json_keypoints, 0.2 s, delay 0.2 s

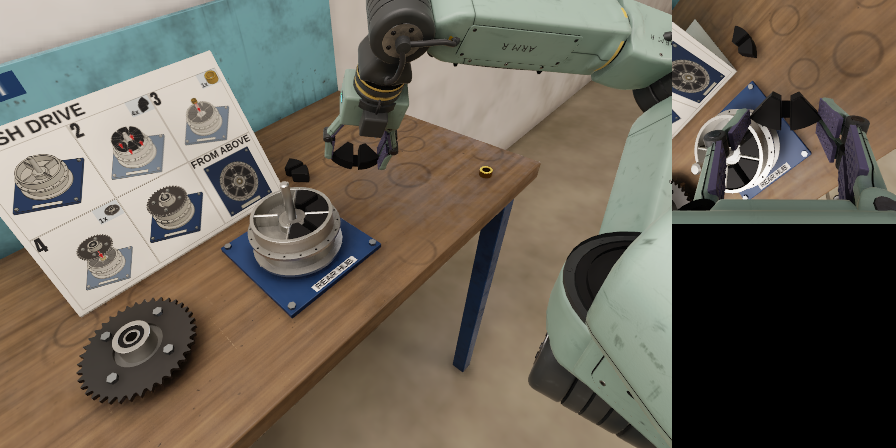R 656 4 148, 45 1 -89, -45 -86 -23, 76. Base. Camera 184 275 492, 67 -31 -67, -50 -86 -10
{"arm": {"points": [602.4, 2.9, 255.7, 677.6, 44.8, 159.4, 634.8, -37.7, 137.4]}, "base": [0.0, 0.0, 0.000]}

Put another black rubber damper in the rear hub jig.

{"arm": {"points": [593.4, 62.3, 286.0, 679.1, 102.8, 199.8, 625.8, 40.2, 164.0]}, "base": [0.1, 0.0, 0.000]}
